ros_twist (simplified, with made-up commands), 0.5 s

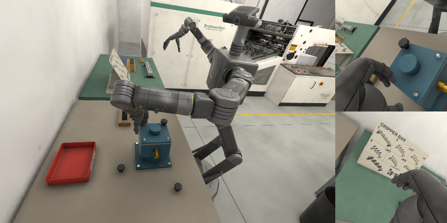R 332 -384 366, 0 0 -100, 100 0 0, 96, tips 15 -12 123, 21 106 124, 4 106 125, -13 107 122, -28 104 102. L 444 424 210, 1 1 -100, 25 97 1, 39, tips 15 -20 124, 24 -74 125, 7 -74 125, -10 -40 66, -22 -39 59. Base. Camera 373 945 641, -5 -84 -54, -99 -2 13

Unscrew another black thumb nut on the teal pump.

right_twist: {linear: {x: 0.001, y: -0.001, z: 0.000}, angular: {x: 0.00, y: 0.00, z: 0.00}}
right_gripper: {position: 0.096}
right_thumb: {thumb_x: 0.000, thumb_y: 0.000, thumb_z: 0.000}
right_index: {index_x: 0.000, index_y: 0.000, index_z: 0.000}
right_middle: {middle_x: 0.000, middle_y: 0.000, middle_z: 0.000}
right_ring: {ring_x: 0.000, ring_y: 0.000, ring_z: 0.000}
right_little: {little_x: 0.000, little_y: 0.000, little_z: 0.000}
left_twist: {linear: {x: -0.124, y: -0.131, z: 0.016}, angular: {x: -0.01, y: 0.00, z: -1.91}}
left_gripper: {position: 0.039}
left_thumb: {thumb_x: 0.000, thumb_y: 0.000, thumb_z: 0.000}
left_index: {index_x: 0.000, index_y: 0.000, index_z: 0.000}
left_middle: {middle_x: 0.000, middle_y: 0.000, middle_z: 0.000}
left_ring: {ring_x: 0.000, ring_y: 0.000, ring_z: 0.000}
left_little: {little_x: 0.000, little_y: 0.000, little_z: 0.000}
cmd_vel: {linear: {x: 0.000, y: 0.000}, angular: {z: 0.000}}
